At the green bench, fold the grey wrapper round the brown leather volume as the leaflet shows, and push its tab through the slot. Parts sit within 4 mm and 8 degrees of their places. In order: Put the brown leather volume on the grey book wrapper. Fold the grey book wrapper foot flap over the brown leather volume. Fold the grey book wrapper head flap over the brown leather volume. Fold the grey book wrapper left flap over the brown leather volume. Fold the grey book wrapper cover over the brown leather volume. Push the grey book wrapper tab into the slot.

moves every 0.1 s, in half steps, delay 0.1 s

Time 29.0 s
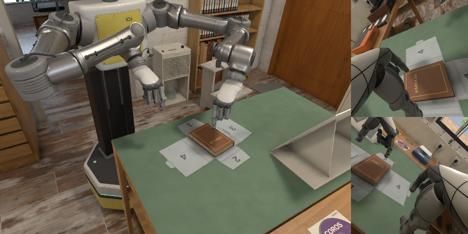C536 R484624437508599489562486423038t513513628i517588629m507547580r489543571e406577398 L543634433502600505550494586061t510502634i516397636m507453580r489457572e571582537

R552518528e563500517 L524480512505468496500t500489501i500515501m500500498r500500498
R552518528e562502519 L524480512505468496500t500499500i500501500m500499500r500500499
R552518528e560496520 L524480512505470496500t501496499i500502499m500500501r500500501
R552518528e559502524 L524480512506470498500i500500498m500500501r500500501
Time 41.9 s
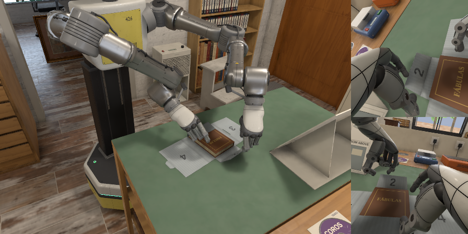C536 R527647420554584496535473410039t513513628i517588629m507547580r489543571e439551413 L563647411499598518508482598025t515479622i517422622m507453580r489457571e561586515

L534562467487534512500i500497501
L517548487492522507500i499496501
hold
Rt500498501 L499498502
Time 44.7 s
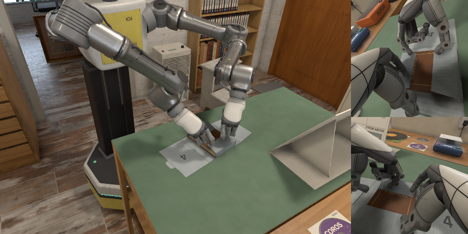C536 R529650421539588525559497420036t513515627i517588629m507547580r489543571e436545412 L548652430495599510528492596026t515479622i517421623m507453580r489457571e570591536

L535470542491488497500
Rt499496502 L546472557482482497500
Rt499496501 L548490563478476496500
Ri499500500 L547504565476472497500
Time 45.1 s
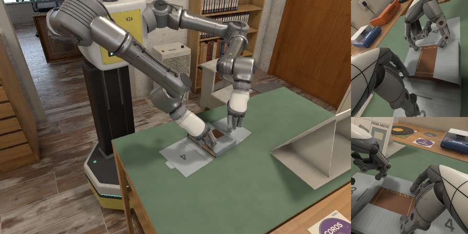C536 R529650421535588531563502423037t513515629i517589629m507547580r489543571e438541415 L556647439496600501519499598026t515479622i517420624m507453580r489457571e573589547

L546510563478474496500
Rt499495500 L548528563482482497500
L546544555489488497500
Rt499495500 L527548534
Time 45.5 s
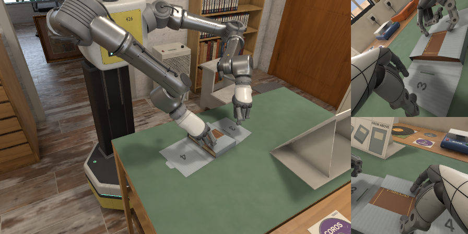C536 R529650421535588531563502423037t513514628i516588629m507547580r489543571e438542415 L566651451499599487503513599026t515479622i517420624m507453580r489457571e574594568

L507540510
L490524495500500500500
L484508490e499506484
Rt499496500 L483504491e499506484
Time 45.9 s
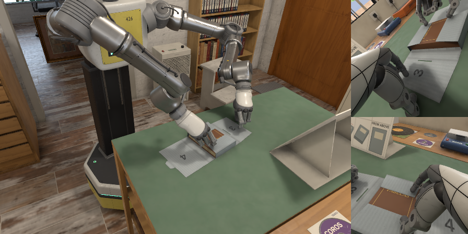C536 R529650421535588531563502423038t513513628i516588629m507547580r489543571e438542415 L568658453500599486501514599026t515478621i517420624m507453580r489457571e573599573

L486502489
L489496493
Ri501500500 L493486496t500500501
L491472497t500499501
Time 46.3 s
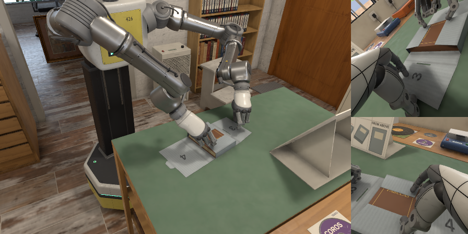C536 R529650421535588531563502423039t513513628i516588629m507547580r489543571e438542415 L566657452500599486501514599028t515480622i517420624m507453580r489457571e573599571

L490458495
L485454492
L482456489t501497500
R497504503t500498500 L479458485t501496499
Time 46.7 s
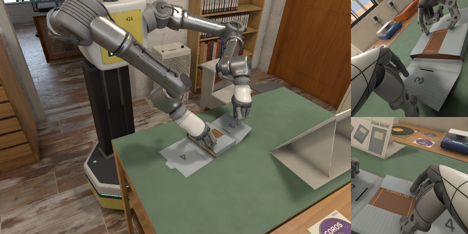C536 R529650421535588531563502423039t513512628i517588629m507547580r489543571e438542415 L564650451500599486502514599030t514482623i517420624m507453580r489457571e574596571

L476460482t501494499
L471464479
L473472481499498502500t501493499
Rt500499501i499500500 L498488501499490511500t501493499
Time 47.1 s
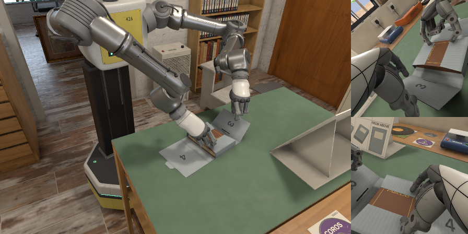C536 R529650421535588531563502423039t513512627i517588629m507547580r489543571e438542415 L560642447500599486501514599029t514481623i517420624m507453580r489457571e574593567

Rt500500501 L525506520498480521500
L541518532495476526500
L539522534496474528500t500499500
L531522526495474526500t500503500
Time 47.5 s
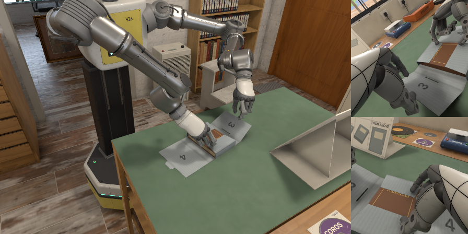C536 R529650421535588531563502423039t513512628i516588629m507547580r489543571e438542415 L565644451488598483486515598022t516475622i517420624m507453580r489457571e574594572

L522524518495474526500
L517524514495476526500t500503500
Rt500501500 L514528512498476528500
L509528510497476526500
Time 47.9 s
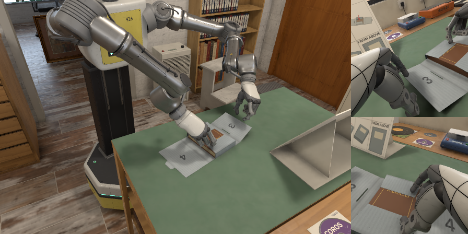C536 R529650421535588531563502423039t513513628i516588629m507547580r489543571e438542415 L570650455470592476464512592026t515478622i517420624m507453580r489457571e572599579

L506528507495474526500
L502522501495474526500
L498520499497474526500
L493518496497476526500e488534502
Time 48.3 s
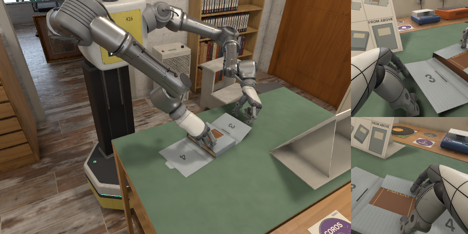C536 R529650421535588531563502423039t513513627i516588629m507547580r489543571e438542415 L570654455460586468448507585026t515478622i517420624m507453580r489457571e570605582

L493516496497476524500e487534500
L493510498496484516500
Ri501500500 L496504499498494507500
hold
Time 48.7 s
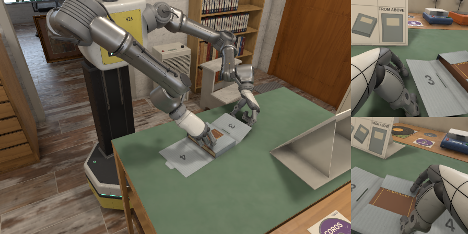C536 R529650421535588531563502423039t513513627i516588629m507547580r489543571e438542415 L569657455453579461437500577026t515478622i517420624m507453580r489457571e568611583

hold
L476498484499500502500
L455498468495500506500
Rt500501500 L442498459493500506500
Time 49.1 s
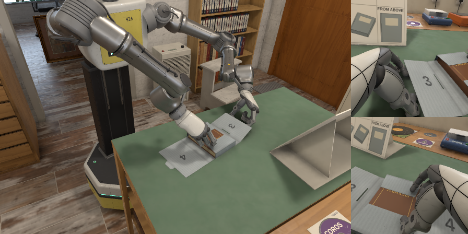C536 R529650421535588531563502423038t513513627i517588629m507547580r489543571e438542415 L567657452451577460437500577026t515478622i517420624m507453580r489457571e567612582

Ri499500500 L444496460493500506500
Rt500502501 L450490465
L458482471
L463470474
